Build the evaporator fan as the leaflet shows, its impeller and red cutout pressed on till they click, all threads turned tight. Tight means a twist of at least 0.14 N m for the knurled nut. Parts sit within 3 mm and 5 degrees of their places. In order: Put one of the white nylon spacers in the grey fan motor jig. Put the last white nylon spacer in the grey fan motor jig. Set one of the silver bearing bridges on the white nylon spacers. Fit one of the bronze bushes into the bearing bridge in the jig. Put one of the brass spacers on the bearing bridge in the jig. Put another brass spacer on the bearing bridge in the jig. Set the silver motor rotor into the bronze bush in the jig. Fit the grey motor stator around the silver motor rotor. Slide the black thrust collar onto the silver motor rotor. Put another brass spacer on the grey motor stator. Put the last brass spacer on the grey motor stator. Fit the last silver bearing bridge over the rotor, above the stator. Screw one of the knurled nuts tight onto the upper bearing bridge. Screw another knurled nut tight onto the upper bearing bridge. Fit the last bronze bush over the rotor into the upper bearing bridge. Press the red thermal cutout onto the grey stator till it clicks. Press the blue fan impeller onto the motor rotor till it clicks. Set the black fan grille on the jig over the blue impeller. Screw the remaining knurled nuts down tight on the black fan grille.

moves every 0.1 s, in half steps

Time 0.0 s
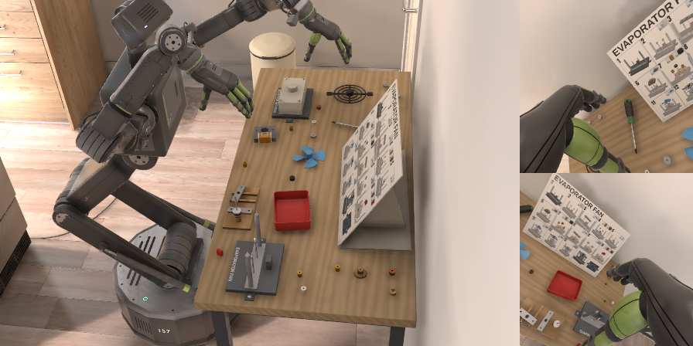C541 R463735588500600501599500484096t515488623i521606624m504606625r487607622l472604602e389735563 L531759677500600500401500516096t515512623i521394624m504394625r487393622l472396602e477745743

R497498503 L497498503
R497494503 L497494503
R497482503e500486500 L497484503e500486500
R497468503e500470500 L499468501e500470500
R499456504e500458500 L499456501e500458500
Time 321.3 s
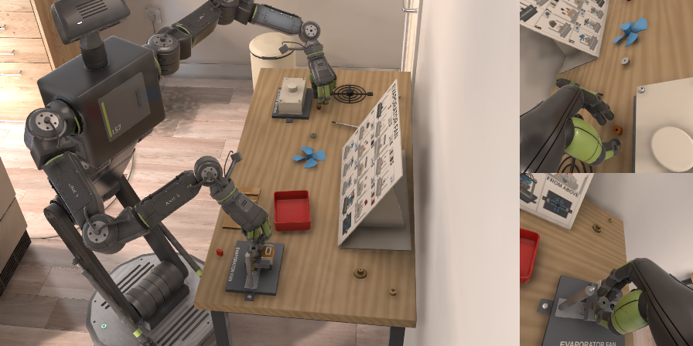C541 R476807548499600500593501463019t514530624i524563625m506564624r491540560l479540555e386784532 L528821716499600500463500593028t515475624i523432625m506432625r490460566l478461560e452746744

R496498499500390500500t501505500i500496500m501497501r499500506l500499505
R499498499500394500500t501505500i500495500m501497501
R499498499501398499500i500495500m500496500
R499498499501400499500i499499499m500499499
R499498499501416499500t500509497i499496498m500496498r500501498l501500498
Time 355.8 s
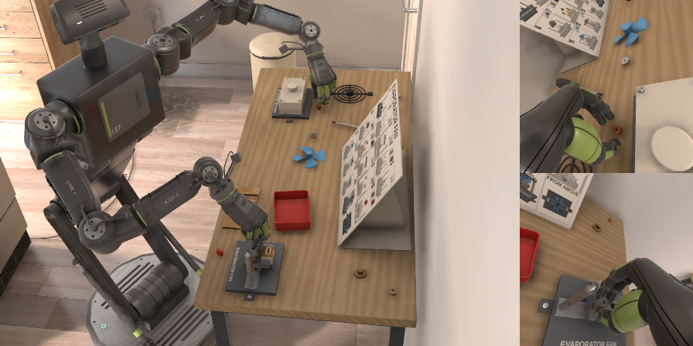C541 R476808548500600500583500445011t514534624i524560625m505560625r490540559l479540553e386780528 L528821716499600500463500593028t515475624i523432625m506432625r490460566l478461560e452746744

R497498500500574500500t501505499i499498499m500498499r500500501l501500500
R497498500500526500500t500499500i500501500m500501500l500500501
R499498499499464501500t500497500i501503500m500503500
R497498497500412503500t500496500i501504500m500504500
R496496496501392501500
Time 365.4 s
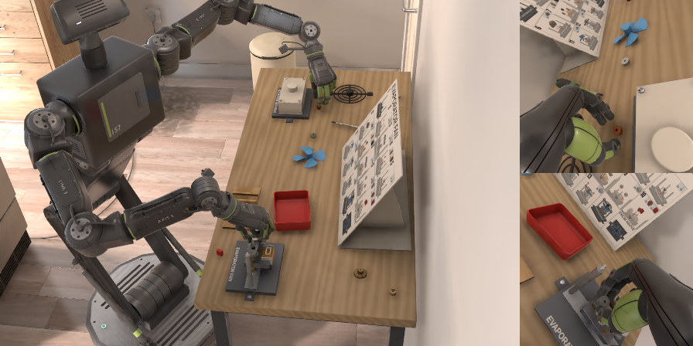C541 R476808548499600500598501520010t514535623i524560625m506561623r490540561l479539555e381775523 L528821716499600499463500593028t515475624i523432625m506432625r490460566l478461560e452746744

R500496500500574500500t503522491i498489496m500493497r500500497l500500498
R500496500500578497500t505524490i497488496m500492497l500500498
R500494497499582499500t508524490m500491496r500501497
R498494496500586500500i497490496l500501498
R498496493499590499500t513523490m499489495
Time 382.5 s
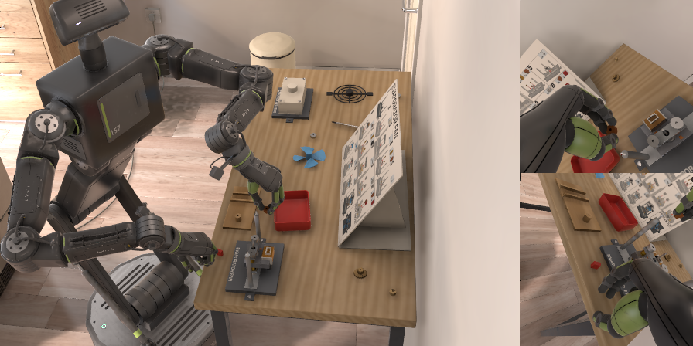C541 R439821538500600500584500554026t515526624i524568625m507568626r490540566l478540559e345774514 L483790552499600500404499526007t515467624i524443625m506447625r490457556l478458551e480750636

L446522426499478499500
L455526440499480499500e439496422
L473530464e461488454
L488528486497496500500t501491497m500505498e482498478
L497516500
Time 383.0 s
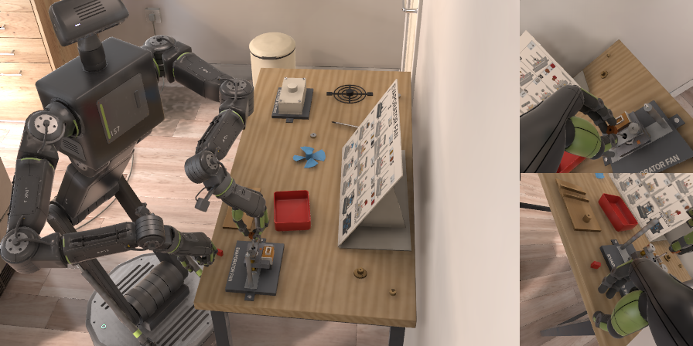C541 R439820538500600500584500554026t515526624i524568625m507568626r490540566l478540559e345775514 L475797540500600499401500515007t514467625i524443625m506446626r490457556l478458551e468750620

L500504503
hold
hold
hold
hold
L500498506
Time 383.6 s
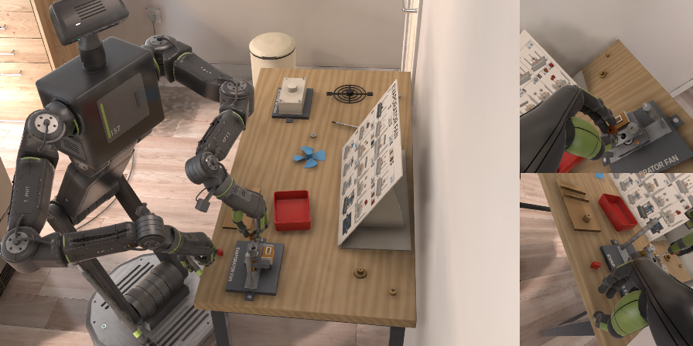C541 R439821538500600500584500554026t515526624i524568625m507568626r490540566l478540559e345775514 L475798540500600499401500515007t515467624i524443625m506447626r490457556l478458551e467751620

R500498506 L503498508
hold
hold
hold
L497502503503500500500
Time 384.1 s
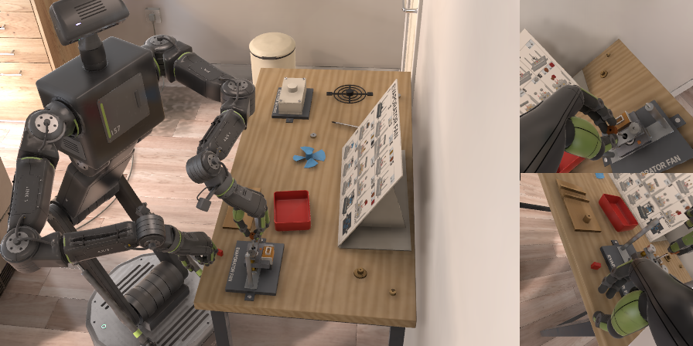C541 R439821538500600500584500554026t515526624i524568625m507568626r490540566l478540559e345775514 L475798540500600499401500515007t515467624i524443625m506447626r490457556l478458551e468751621

L499504504
L499502504
hold
hold
L499500504
L499502504
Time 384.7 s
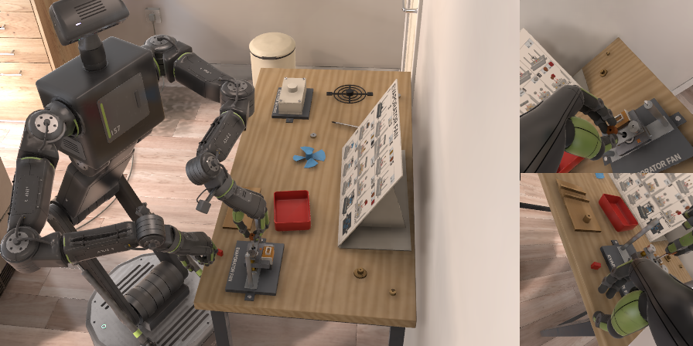C541 R439821538500600500584500554026t515526624i524568625m507568626r490540566l478540559e345775514 L475799541500600500401500515007t515467624i524443625m506447626r490457556l478458551e468751621

L499504504
L500504503
L500502503
L500500503
L499500504
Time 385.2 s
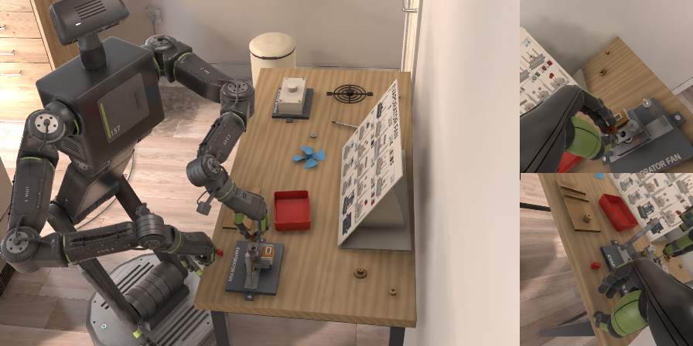C541 R439821538500600500584500554026t515526624i524568625m507568626r490540566l478540559e345775514 L475800541500600500401500515007t515467624i524443625m506447626r490457556l478458551e468752621

hold
hold
hold
L500512503t502490497m500505497
L500526500
L499528501
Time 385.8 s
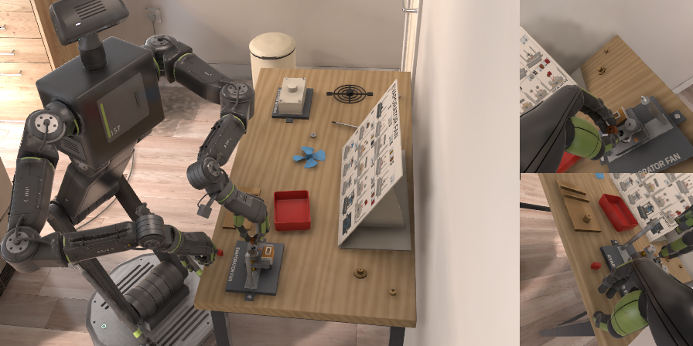C541 R439821538500600500584500554026t515526624i524568625m507568626r490540566l478540559e345775514 L475802541500600500401500515007t515467624i524443625m507447625r490457556l478458551e467754621

L500520503
hold
L499500504
L499498504
hold
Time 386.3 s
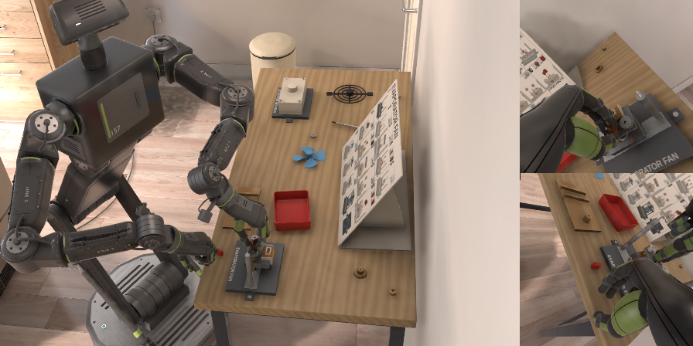C541 R439821538500600500584500554026t515526624i524568625m507568626r490540566l478540559e345775514 L475806541500600500401500515007t516467624i524443625m507447625r490457556l478458551e467756621

hold
Lt499490497m499504498
hold
L500500503
L499502501
L497504503
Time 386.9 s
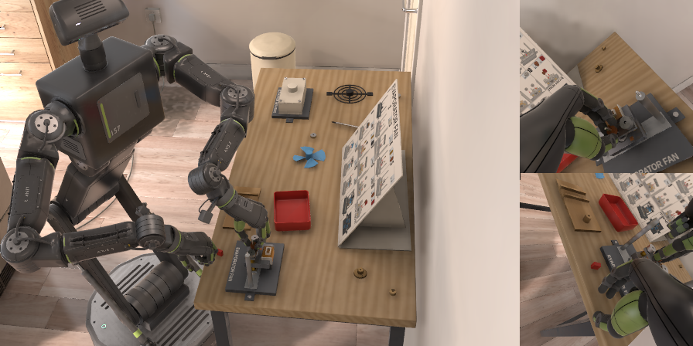C541 R439821538500600500584500554026t515526624i524568625m507568626r490540566l478540559e345775514 L475807541500600500401500515007t515467624i524443625m506447625r490457556l478458551e467756621

L499502504
hold
L500498503
hold
hold
Lt500495499i500503499m500502499
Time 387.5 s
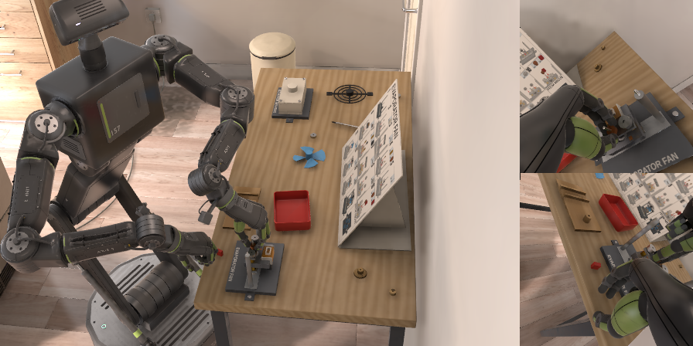C541 R439821538500600500584500554026t515526624i524568625m507568626r490540566l478540559e345775514 L475807541500600500401500515007t515467624i524443625m506447625r490457556l478458551e467756621

Lt501500500i500501500m500501500
Lt500502500i500498500m500498500
Lt500504500i500495500m500496500
Lt499508500i500491500m500487500r500501502l500501501
Lt500506500m500487500r500503503l501502505
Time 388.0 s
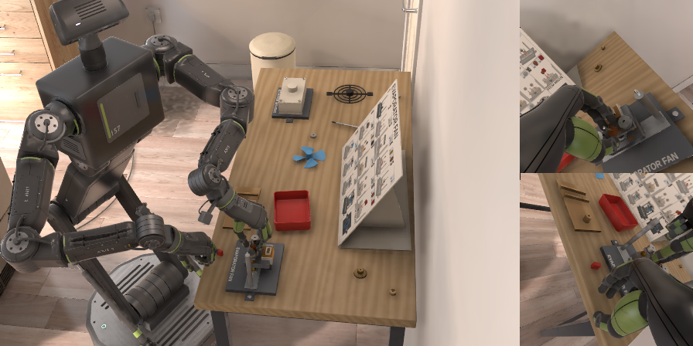C541 R439821538500600500584500554026t515526624i524568625m507568626r490540566l478540559e345775514 L475807541500600500401500515021t515473625i524436625m506439625r490458557l478458552e467756621

Lt500502500m500492500r500502506l500501503
Lt500498500r500501504l501502505
Ll500501504
Lr500500502
Lr500500502
Lr500500502l501500501
